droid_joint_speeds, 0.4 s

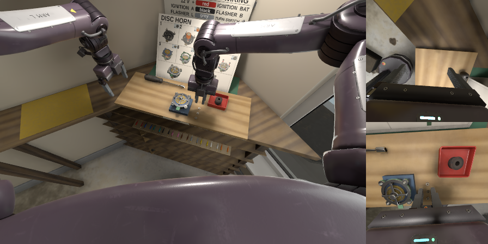R joints 105 24 -117 89 -69 14 -6, 523 -120 82, 0 0 -100, -35 -94 0, 19. L joints 108 23 -129 60 -69 29 14, 626 246 114, 0 0 -100, 92 -40 0, 110. Torso joints 756. Base. Camera 125 -7 590, 50 -4 -86, -9 -100 0

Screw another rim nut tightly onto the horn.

[-0.14, 0.00, -0.03, -0.04, 0.09, -0.12, 0.09, 0.83, 0.00, 0.00, 0.00, 0.01, 0.00, 0.00, 0.00, 0.00, 0.000, 0.000, 0.000, 0.000]
